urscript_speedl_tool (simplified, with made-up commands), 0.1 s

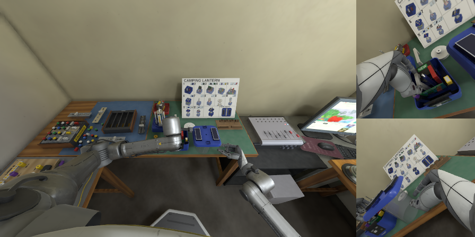R 244 611 352, -87 21 46, 47 0 88, 4, tips 16 36 134, 17 65 136, 7 47 80, -11 44 72. L -26 586 438, -1 100 1, 11 1 -99, 22, tips 14 -24 134, 17 -77 135, 7 -48 68, -12 -47 60. Base. Head 8 46. Camera 683, 0 72 69, 100 0 0

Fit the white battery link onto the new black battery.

right: speedl(in_tool([0.000, 0.000, 0.000, 0.00, 0.00, 0.00]), a=5)
right: rq_move(246)
right: set_thumb([0.000, 0.000, 0.000])
right: set_index([0.000, 0.000, 0.000])
right: set_middle([0.000, 0.000, 0.000])
right: set_ring([0.000, 0.000, 0.000])
left: speedl(in_tool([0.000, 0.000, 0.000, 0.00, 0.00, 0.00]), a=5)
left: rq_move(207)
left: set_thumb([0.000, 0.065, 0.010])
left: set_index([-0.009, -0.065, 0.010])
left: set_middle([0.000, 0.000, 0.000])
left: set_ring([0.000, 0.000, 0.000])
set_base([0.000, 0.000, 0.00])
set_head([0.00, 0.00])
